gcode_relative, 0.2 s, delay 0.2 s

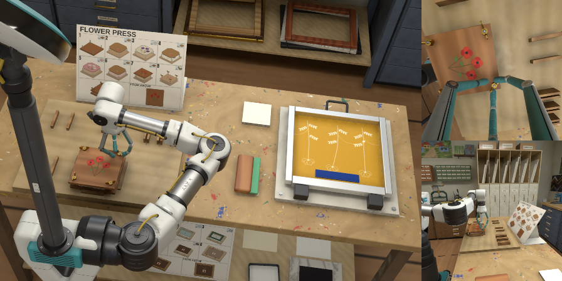R 524 -20 77, 0 0 -100, 76 -65 0, 21, tips 0 -16 199, 15 3 199, -15 13 200. Base. Camera -651 -411 1695, 62 3 -78, 12 -99 6

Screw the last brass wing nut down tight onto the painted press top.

G91 G1 X0.5 Y0.6 Z0.0 A0.0 B0.0 C-3.8 S6.8
M100 (index) -0.2 1.3 -0.1
M100 (middle) 0.3 -1.4 -0.9
